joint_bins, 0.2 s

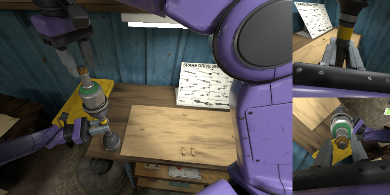R joints 153 -3 48 60 120 121 148, 470 4 529, 1 0 -100, -54 84 0, 40. L joints 101 37 48 94 54 -67 63, 475 1 244, -16 -99 1, -99 16 -2, 24. Torso joints 837. Base. Head -23 45. Camera 127 -33 716, 65 -28 -71, -40 -92 0

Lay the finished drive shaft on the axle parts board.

130 123 128 115 123 146 110 109 128 128 128 128 128 128 128 39 128 128 128 128 128 128
